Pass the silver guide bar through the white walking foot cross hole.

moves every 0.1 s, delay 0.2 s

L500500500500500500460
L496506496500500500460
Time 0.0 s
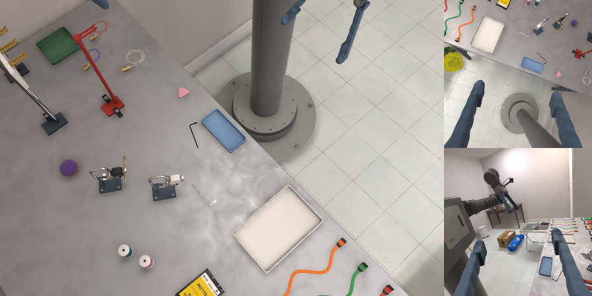C567 R441651418591507459459505409124e411705497 L542660379465590475424488564124e636641376

L491514489499501500460
L482527479498502500460
L475538470497503501460
L470545464496504501460
L468549462496504501460
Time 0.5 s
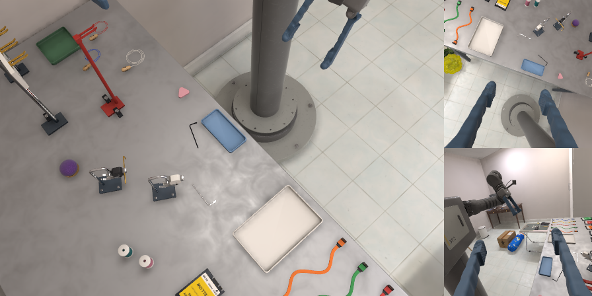C567 R441651419591507459459505409124e411705497 L538666375464590474425489565084e635643376

L467550461496504501460
L467550461496504501460
L467550460495504501470
L467550460495504501500
L467551460495504501500
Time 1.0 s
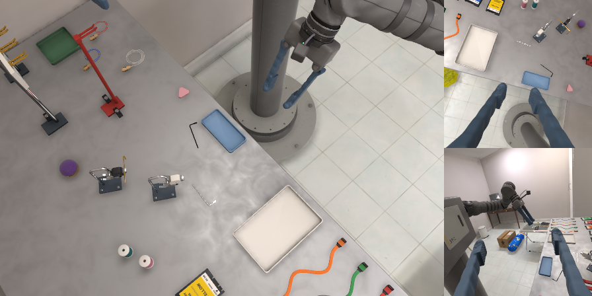C567 R441651418591507459459505409124e411705497 L524686359462588472429491570040e628655373

L467551460495504501500
L467550460495504501500
L467550461495504501500
L467550461495504501500
L467550460495503501500
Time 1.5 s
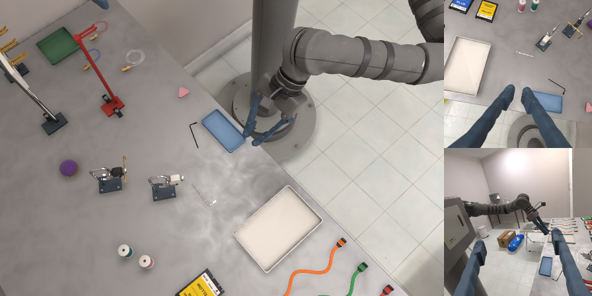C567 R441651418591507459459505409124e411705497 L509707343460586470433495574014e618667372

L468548462495503501500
L470546464495503501500
L475538470496503501500
L480530476496502501500
L487519484
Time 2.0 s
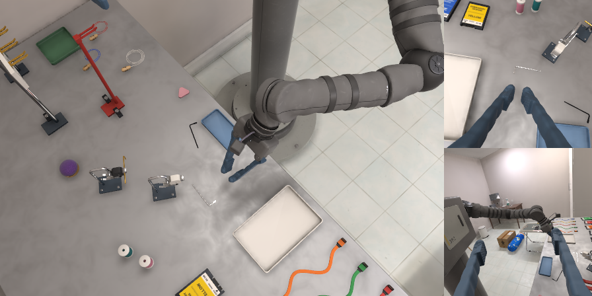C567 R441651418591507459459505409124e411705497 L495727328457584467437498578014e604678372

L493510491
hold
hold
L500500499500500500500
hold
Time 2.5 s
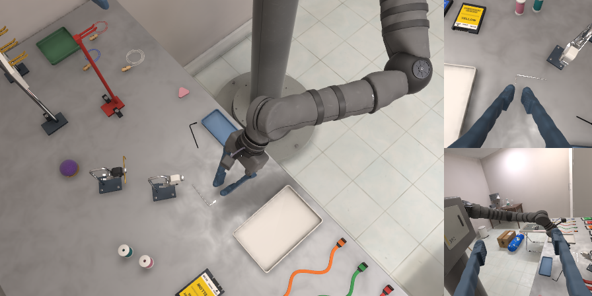C567 R441651418591507459459505409124e411705497 L491734323456583466438500579014e598682373

L500500500
L498501499
L492503492
L485507483500501500500
L475511473
L471514469
L477514476
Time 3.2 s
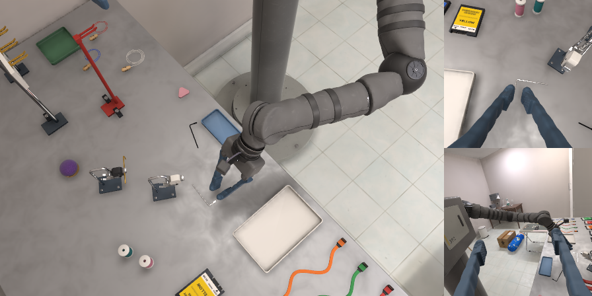C567 R441651418591507459459505409124e411705497 L487735320456583466439500579014e595682373

L488513487499500500500
L497512495
L500510498
hold
hold
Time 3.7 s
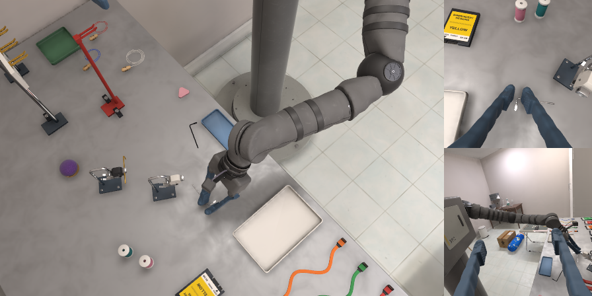C567 R441651418591507459459505409124e411705497 L480740313456583467439500579014e583683373

hold
L499502499
L498502499
L497502498
L496502498
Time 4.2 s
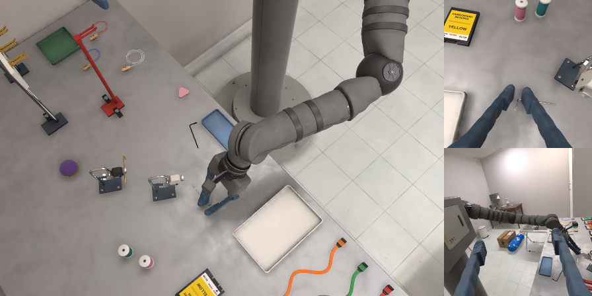C567 R441651419591507459459505409124e411705497 L480741313456583466439500579014e583684374

L497502498
hold
hold
hold
hold
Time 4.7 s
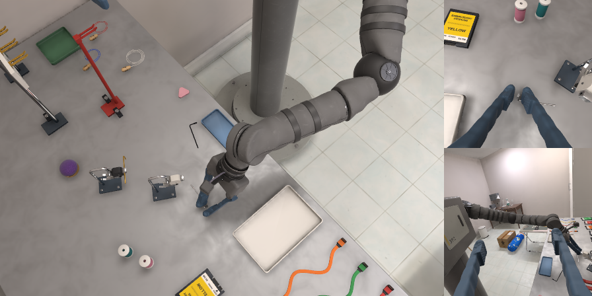C567 R441651419591507459459505409124e411705497 L479741312456583466439500579014e581683374

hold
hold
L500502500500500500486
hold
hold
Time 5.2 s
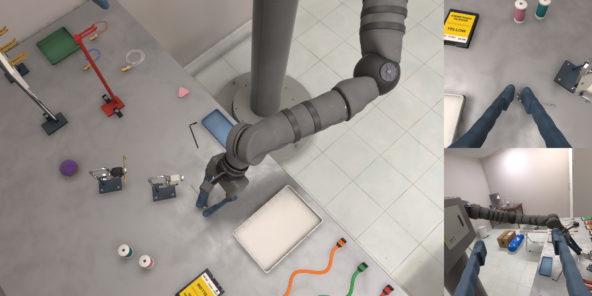C567 R441651419591507459459505409124e411705497 L479741312456583466439500579014e581683374

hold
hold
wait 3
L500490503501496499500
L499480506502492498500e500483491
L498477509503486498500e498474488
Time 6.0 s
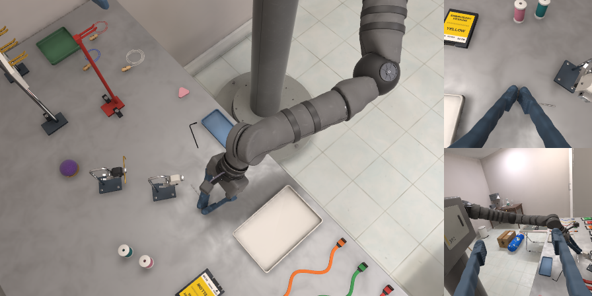C567 R441651419591507459459505409124e411705497 L479742312456583466439500579003e581683374

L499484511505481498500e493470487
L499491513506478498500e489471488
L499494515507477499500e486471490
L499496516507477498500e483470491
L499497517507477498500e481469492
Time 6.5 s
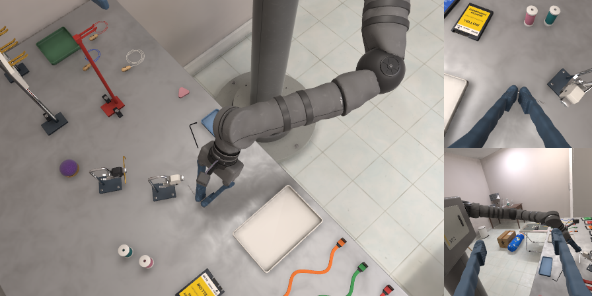C567 R441651418591507459459505409124e411705497 L479735316466586462422498563000e580675370

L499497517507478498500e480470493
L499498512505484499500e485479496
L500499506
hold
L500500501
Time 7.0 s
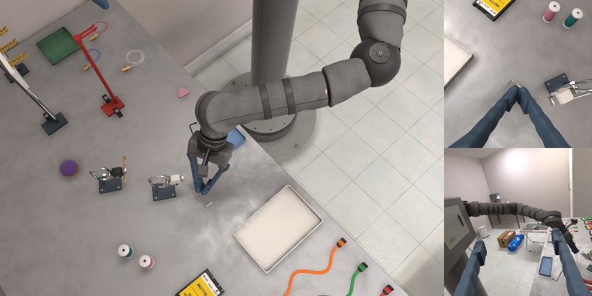C567 R441651419591507459459505409124e411705497 L478734323479590461407495537000e573663367

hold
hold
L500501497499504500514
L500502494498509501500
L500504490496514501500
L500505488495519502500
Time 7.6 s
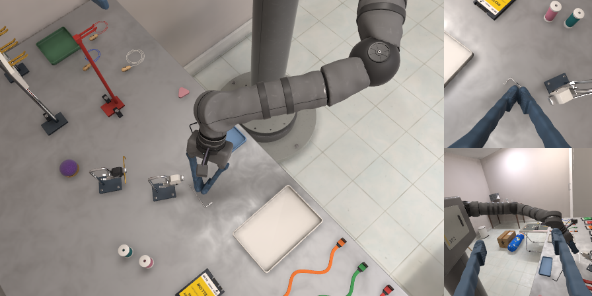C567 R441651419591507459459505409124e411705497 L478734323480590461407495537000e572662367

L499505487495521502500
L500506486495522502500
L499506486494523502500
L500506486494523502500
L500505485494523502500
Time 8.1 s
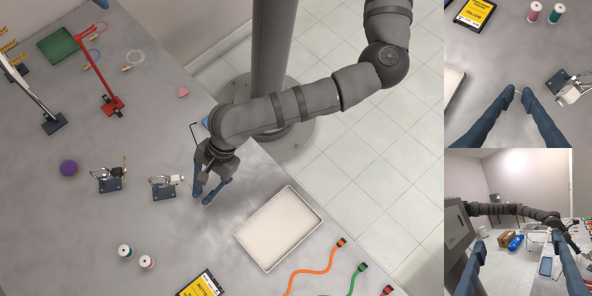C567 R441651418591507459459505409124e411705497 L478736317467587463422496562014e577665367

L500505486494521502500
L500509491496515502500
L500512495498508501500
L500512498
L499509500
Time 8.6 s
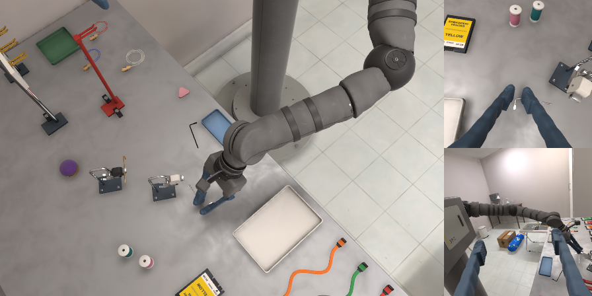C567 R441651418591507459459505409124e411705497 L478739312455583468443500582014e581667367

L500506500
hold
hold
L500502499
L499502499
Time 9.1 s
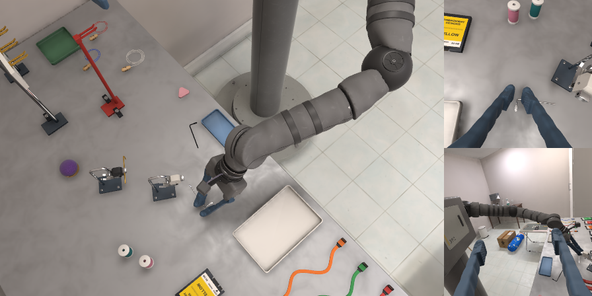C567 R441651419591507459459505409124e411705497 L477741312454583469444500583014e581669368

L498502498
L498502498
hold
L499502499
hold
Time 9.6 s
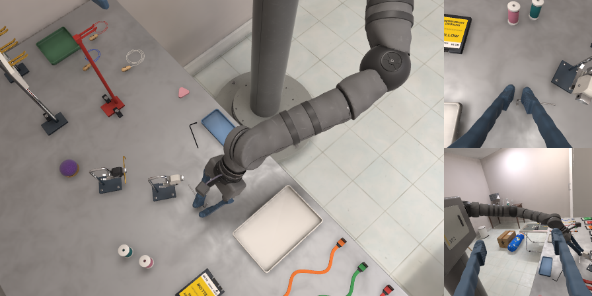C567 R441651419591507459459505409124e411705497 L477741311454583469444500583014e580669368

hold
hold
hold
hold
hold
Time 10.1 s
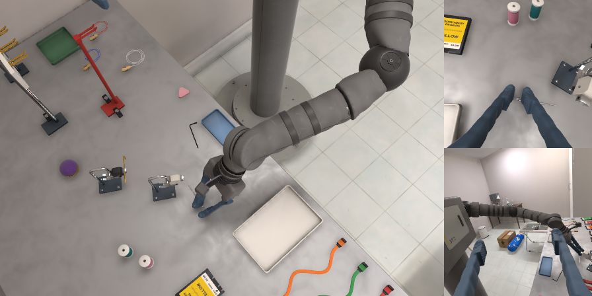C567 R441651419591507459459505409124e411705497 L477741311454583469444500583014e580669368

hold
L500502501500500500486
hold
hold
hold
hold
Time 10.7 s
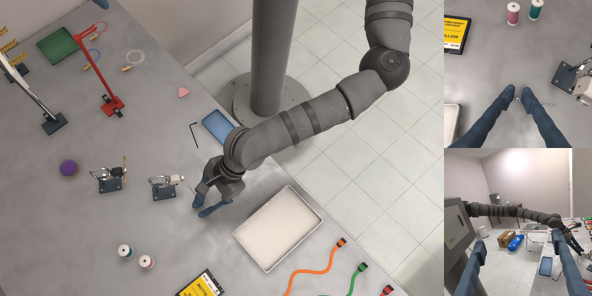C567 R441651419591507459459505409124e411705497 L476741311454583469444500583007e580669368

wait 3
L501490503501496499500
L501480507502492498500
L501477510503486498500
L502484513505481498500
L504492515506478498500
